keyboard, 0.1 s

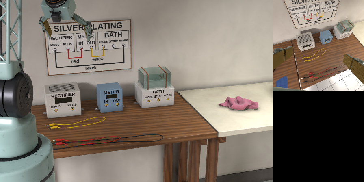R -308 432 1843, 9 79 61, 98 5 -20, 176. Base. Camera 948, 0 35 93, 100 0 0

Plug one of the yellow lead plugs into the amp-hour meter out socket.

> f2
